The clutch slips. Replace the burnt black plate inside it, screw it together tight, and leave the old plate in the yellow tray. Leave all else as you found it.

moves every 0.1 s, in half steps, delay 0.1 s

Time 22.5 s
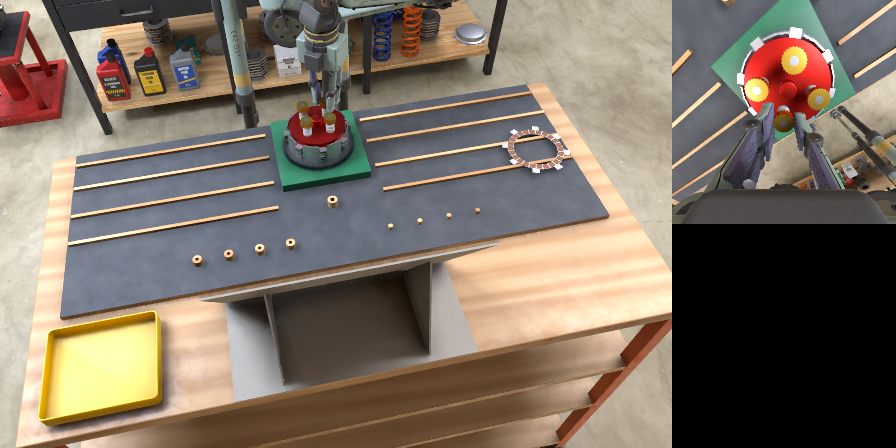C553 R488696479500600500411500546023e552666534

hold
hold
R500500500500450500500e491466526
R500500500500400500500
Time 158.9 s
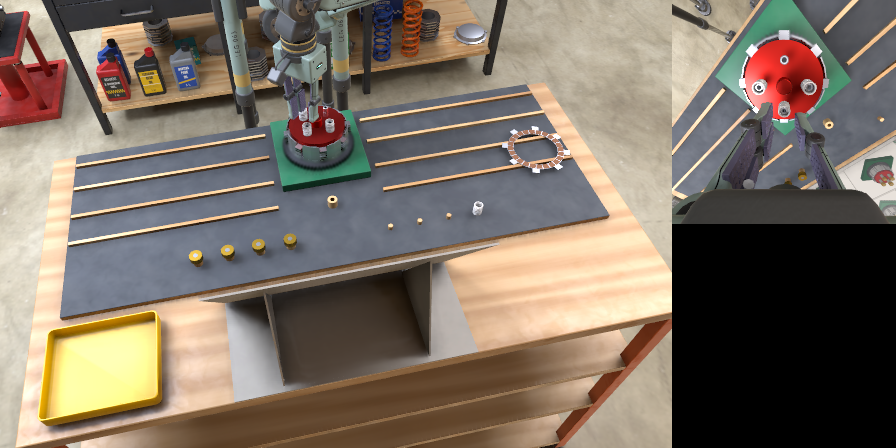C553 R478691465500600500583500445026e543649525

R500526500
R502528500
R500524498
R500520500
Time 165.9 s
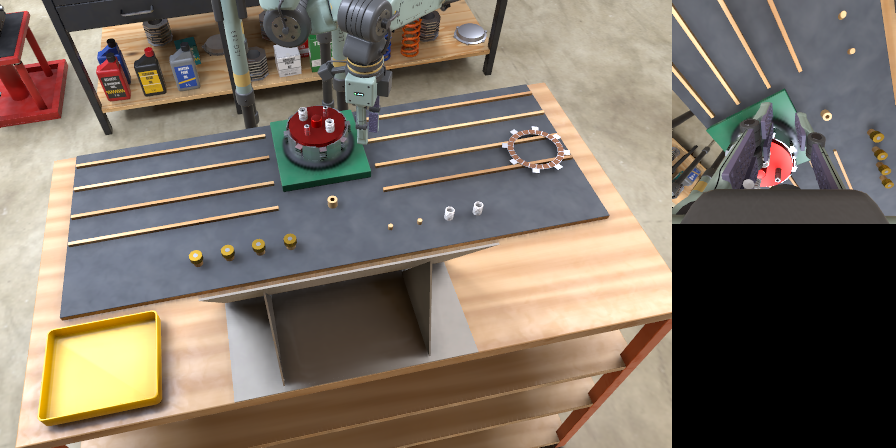C553 R502694458501600499468499405027e550660530

R401488570502526502500
R409494566502526502500
R421496556502524502500
R439496543502518502500
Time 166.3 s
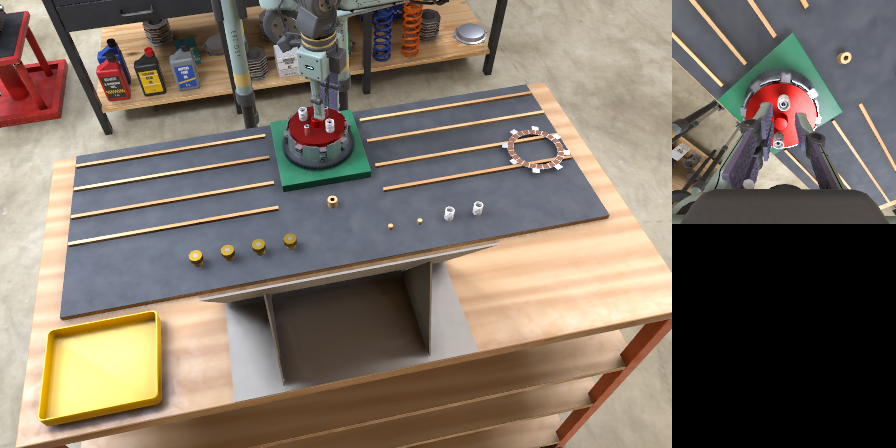C553 R483692472501600499451500413027e548658527

R461496527502512502500
R480498514
R492500504
hold
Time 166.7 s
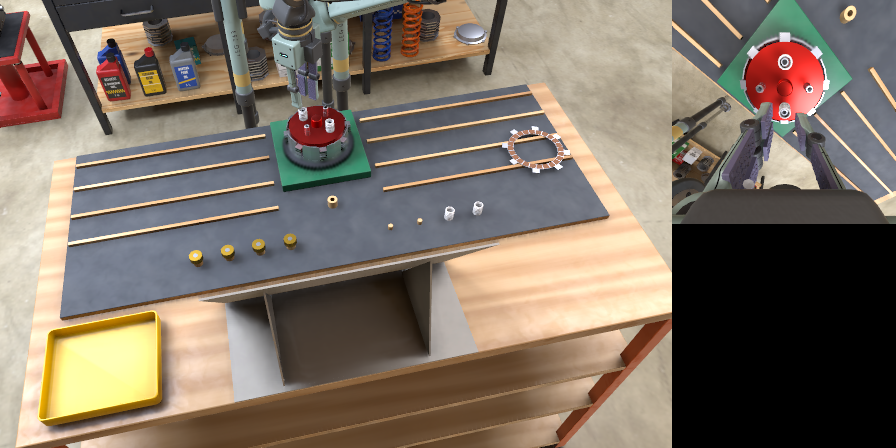C553 R476691477501600500445500417027e547656526

hold
R500512500
R500524500e504506504
R500528500
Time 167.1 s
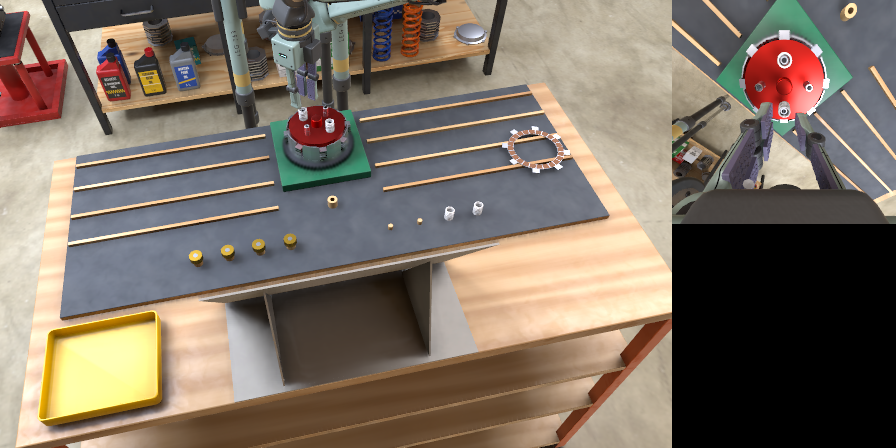C553 R476693477500600500445500417027e548657526

R500524500
R500522500
R500518500
R500516500
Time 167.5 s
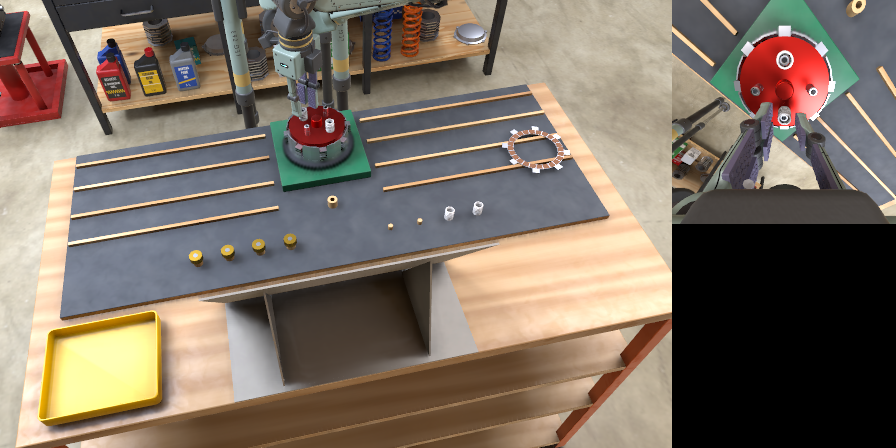C553 R476698477500600500445500416027e548659526

R500514500
R500508500
hold
R500500500
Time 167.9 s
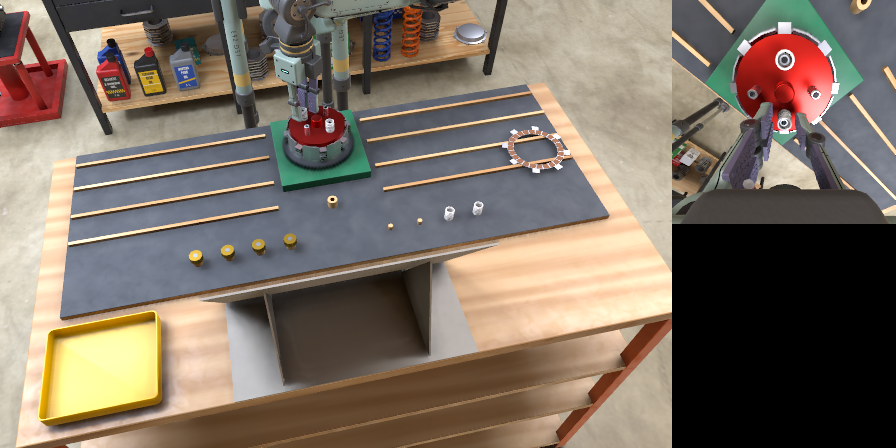C553 R476700477500600500445500416027e549660526

R500500500500500500485
hold
hold
hold
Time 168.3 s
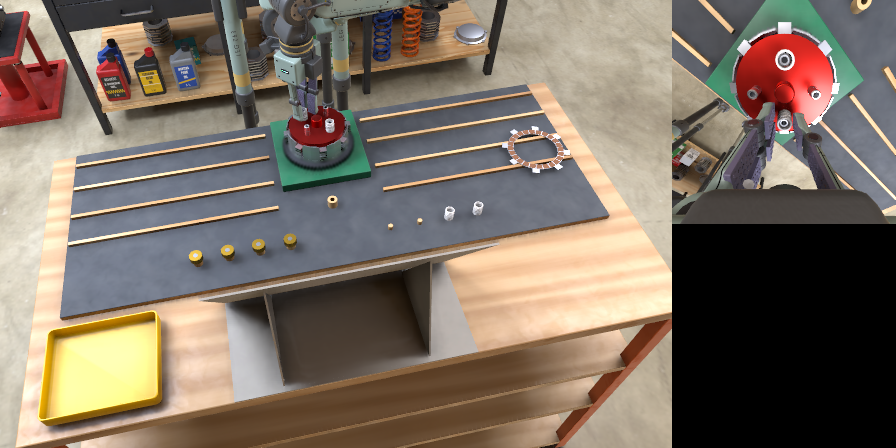C553 R476700477500600500445500416018e549660526

hold
hold
R500500500500500500494
hold
hold
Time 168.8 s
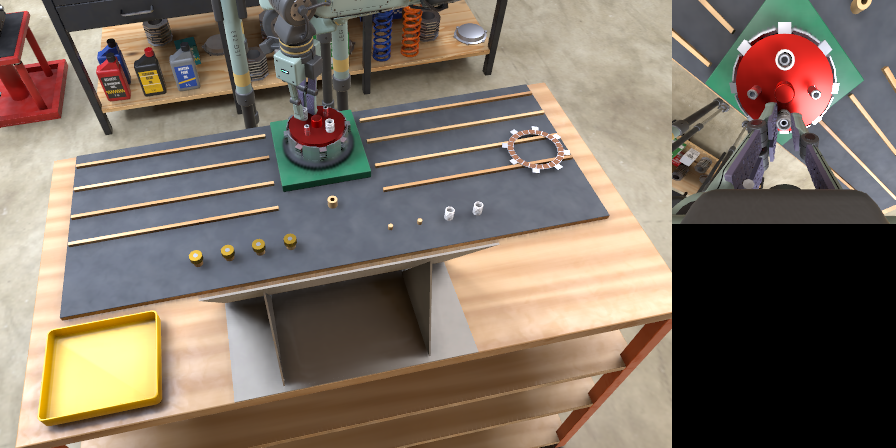C553 R476700477500600500445500416016e549660526

hold
hold
R500480500
R500460498
R504446494
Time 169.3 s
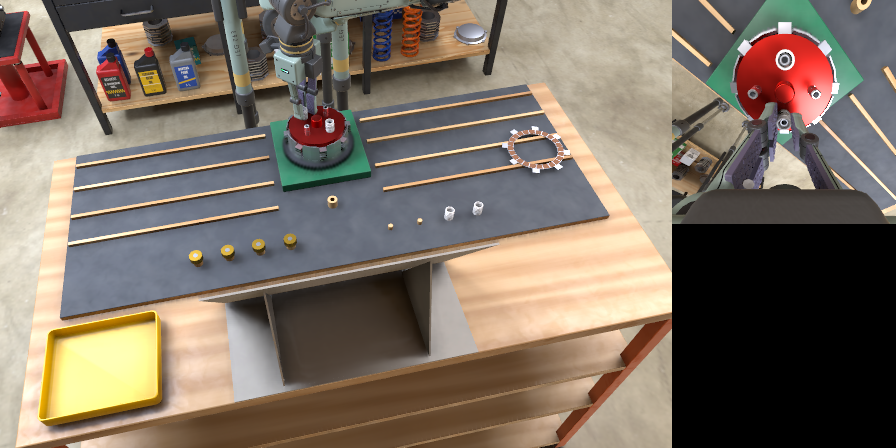C553 R476698477500600500445500416016e548658526

R512444488
R535460469
R557488447e504510500
R573506427e504510502
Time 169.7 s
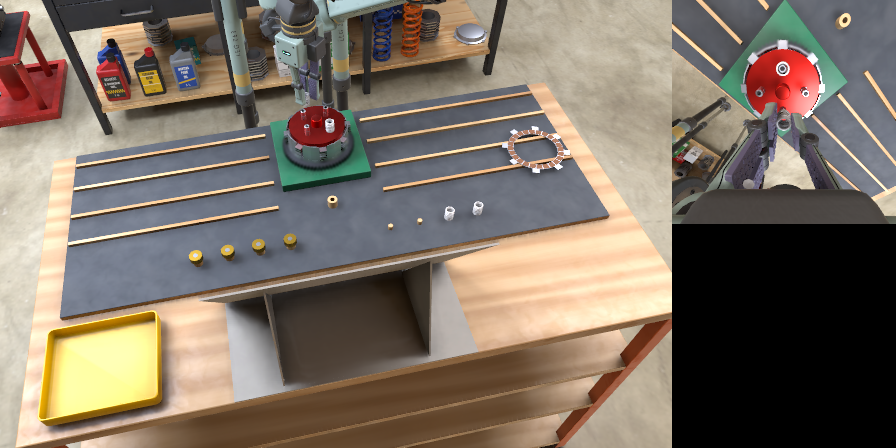C553 R479688473500600500445500416016e547657525

R584510420e500494510
R588516416e500500502
R590522418e502514488
R588532418
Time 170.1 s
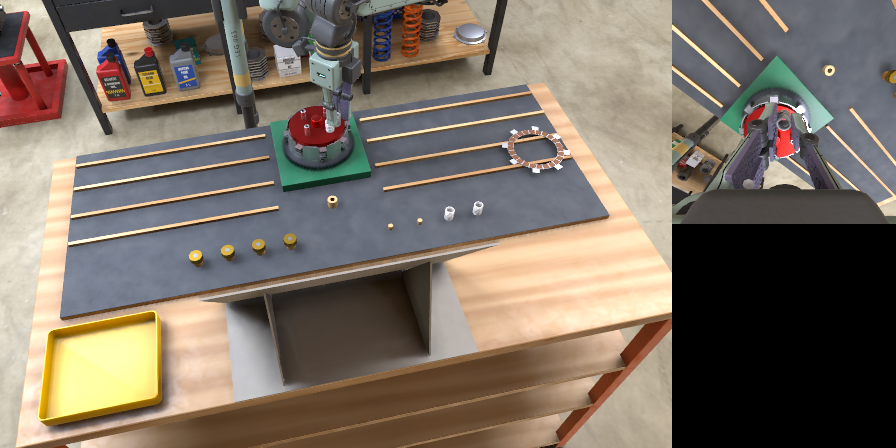C553 R498691455499600501445500416016e548659524

R588536418
R586542418e497516472
R582544420e490498476
R582544422e489500468
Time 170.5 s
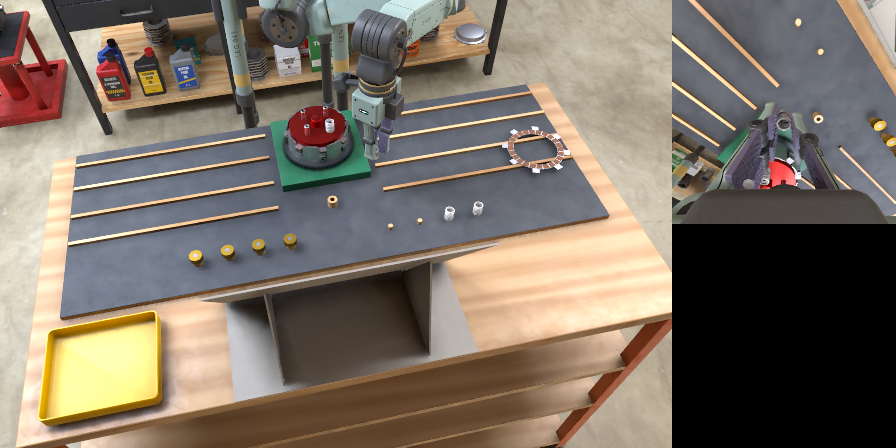C553 R516699439499600501445501416016e547662518

R578540426
R563536439
R551534451
R533538467
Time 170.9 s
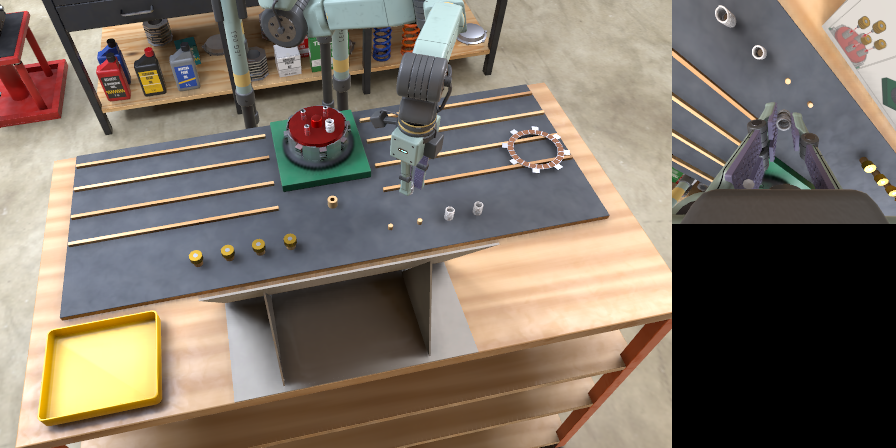C553 R531706425499600501445500416016e545666510

R518544480
R508546490
R502540498
R500532500
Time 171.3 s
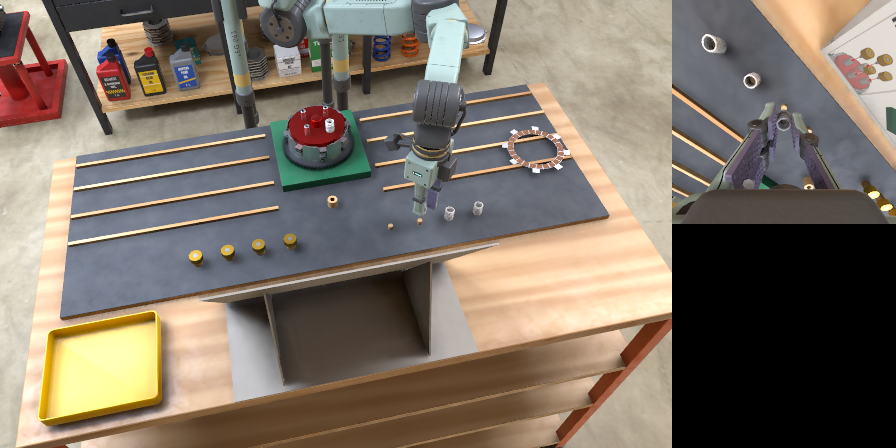C553 R534715421500600500445500416016e546670509

R500524500
R500522500
R500520500
R500512500
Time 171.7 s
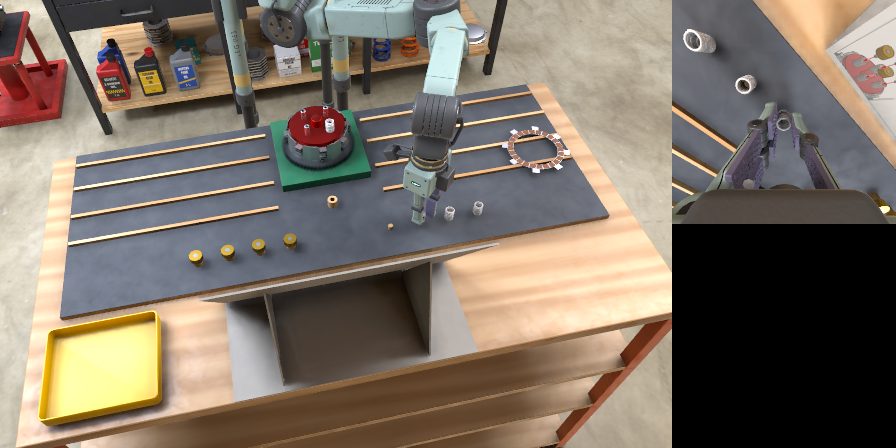C553 R534720421500600500445500416016e547672510

hold
hold
R500500500500500500511
hold
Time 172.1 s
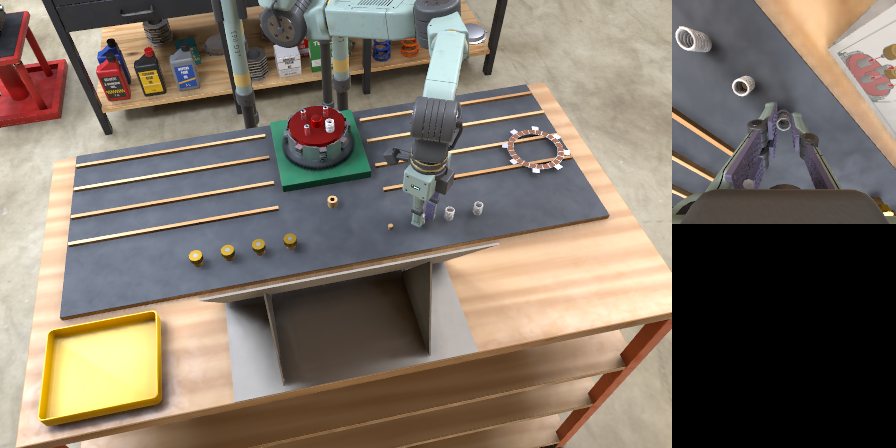C553 R534721421500600500445500416016e547673510

hold
hold
R500488500
R500470500
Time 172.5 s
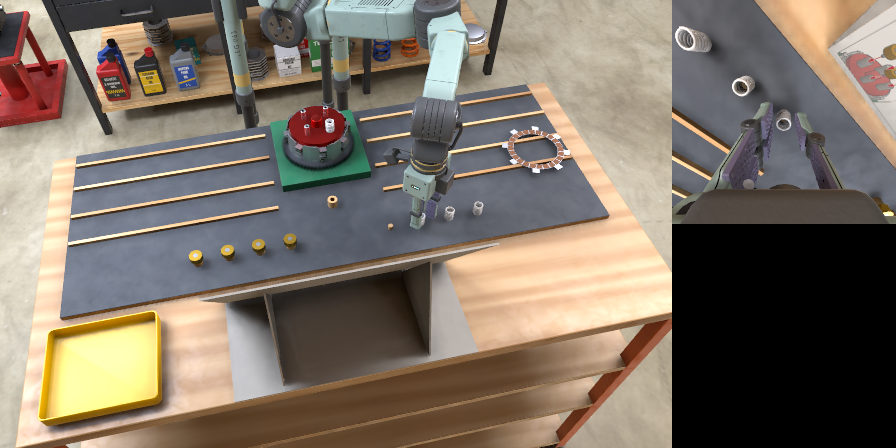C553 R534721421500600500445500416027e547673510

R494456506
R484448518
R467450535
R449452553
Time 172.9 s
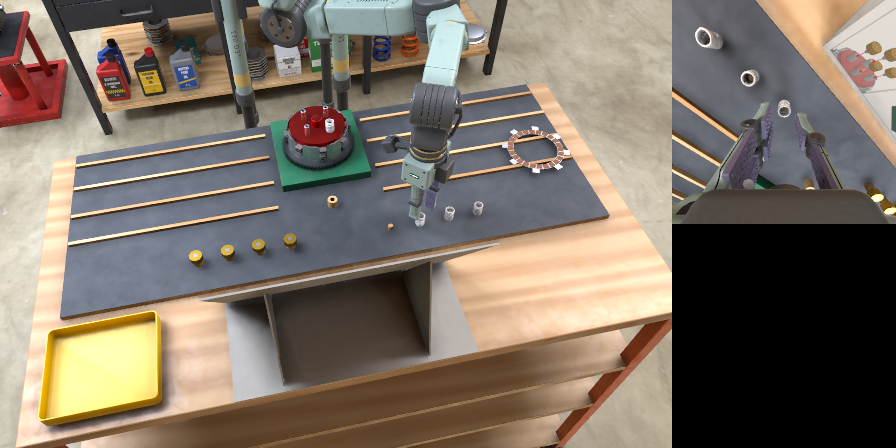C553 R533714423500600500445500416027e546669511

R433456569
R428456577
R424456580
R420454584
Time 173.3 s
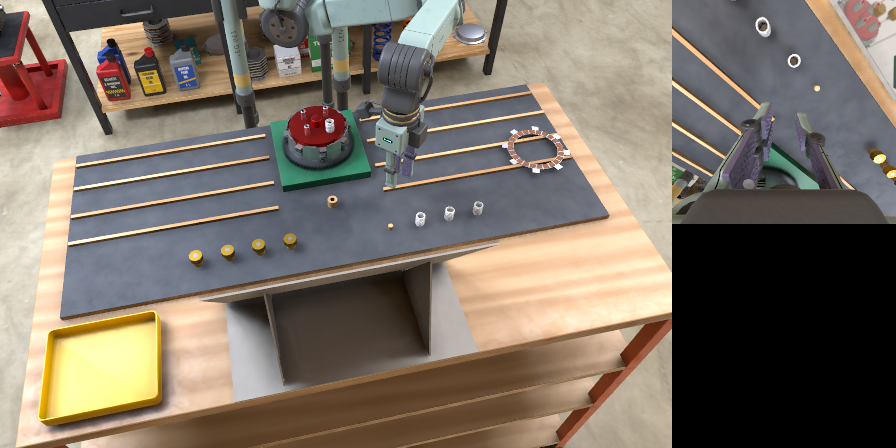C553 R518703438501600499445500416027e548661522

R418456584
R418462584
R422470582
R430480575
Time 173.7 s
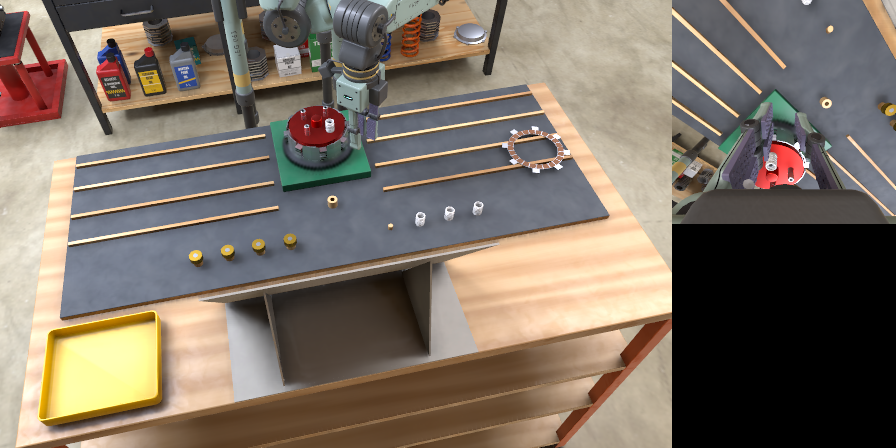C553 R503695453501600499445500416027e548657529

R443488561e496480522
R457492543
R473496525
hold
